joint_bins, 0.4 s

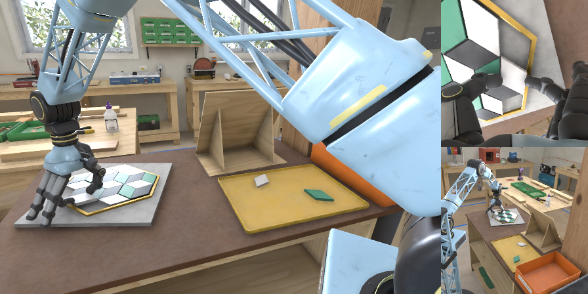R joints 13 50 6 83 -6 47 -94, 827 -125 914, 0 0 -100, 3 100 0, 38, tips 0 -33 158, 30 111 168, 0 28 160, -30 113 167. Torso joints 543. Base. Camera 197 210 1329, 41 -82 -39, -89 -45 1

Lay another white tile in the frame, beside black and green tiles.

128 129 128 127 128 128 128 39 128 128 128 128 128 128 128 128 128 128 128 128 128 128 128 128
